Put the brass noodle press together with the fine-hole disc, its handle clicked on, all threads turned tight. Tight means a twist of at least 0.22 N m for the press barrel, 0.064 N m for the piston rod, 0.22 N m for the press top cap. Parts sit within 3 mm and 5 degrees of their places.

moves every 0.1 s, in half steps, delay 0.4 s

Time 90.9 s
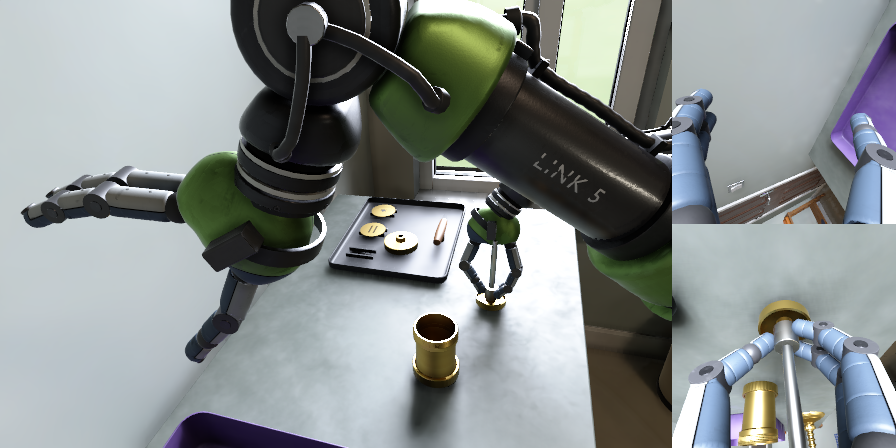C531 R556645415491594466593496464014t500484644i512516646m488515646e650559393 L458551316412546514545589492126t500575645i512426647m488426647e574552297

R500498500t500503499i500497499m500497499
Rt500499500i500501500m500501500
R502498500t500497500i500502500m500502500
Rt500496500i500503500m500503500
Rt500495500i500504500m500505500
R502496500500494500500t500495501i500505500m500507500
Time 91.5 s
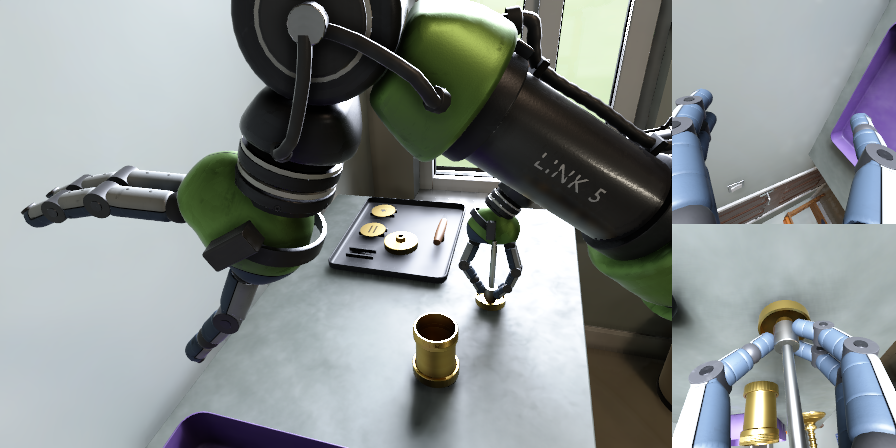C531 R556645415491594466593496463015t500484644i512516646m488515646e650559393 L458550316412546514545589492126t500575645i512426647m488426647e574552297

R500496500500474502500
R498496500500446502500m500503500
R498496500497410504500
R496494497497380504500t500499500
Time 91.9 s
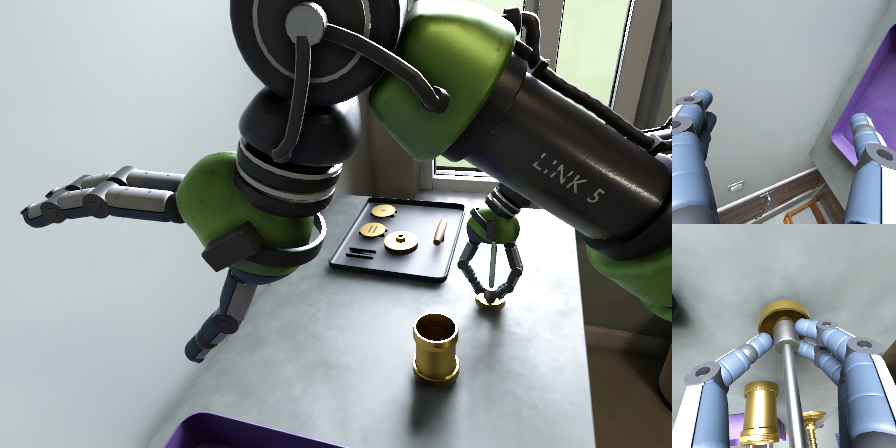C531 R556644415491594466593496463022t500480644i512519646m488519647e650559393 L458550316412546514545589492126t500575645i512426647m488426647e574552297

R494492497497360506500
R494492497497350508500
R495492495497346506500
R497494493497346506500
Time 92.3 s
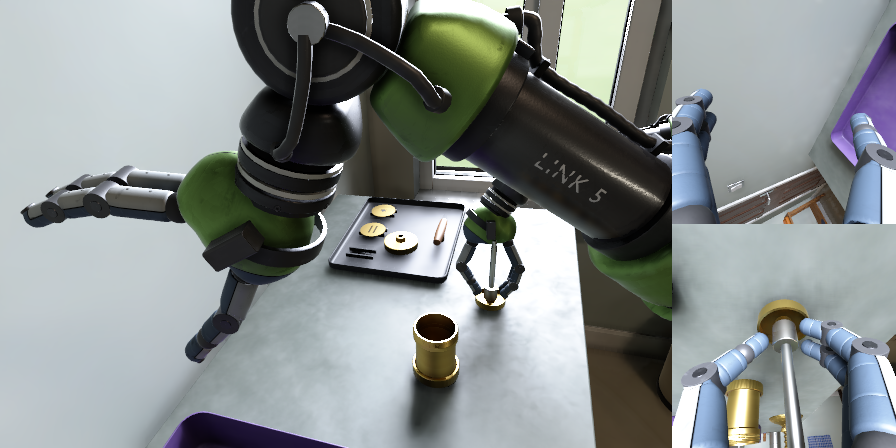C531 R556644415499594465599496486030t500476645i512523646m488524647e645559396 L458550316412546514545589492126t500575645i512426647m488426647e574552297

R499494492498346502500
R501496490498346500500
R501494490498346500500
R503496490498346500500
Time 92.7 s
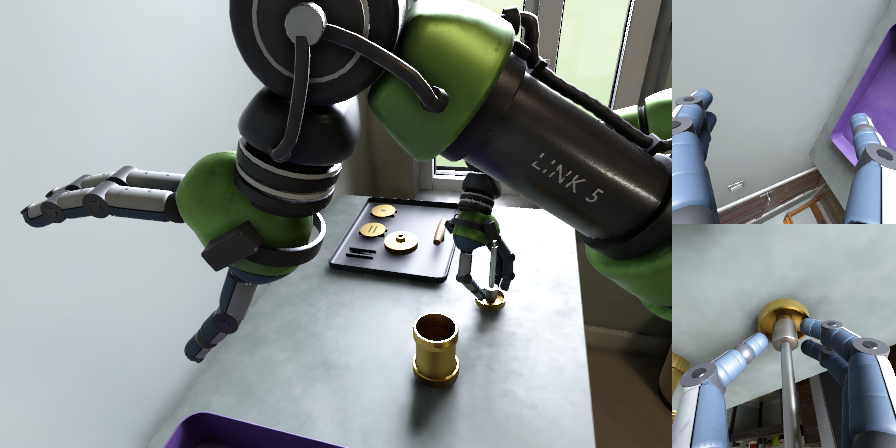C531 R555644415522594473580498561031t500476645i512523646m488524647e628556404 L458551316412546514545589492126t500575645i512426647m488426647e574552297

R505496491498346498500
R507496493498346498500
R509496493498348498500
R511498496498348498500
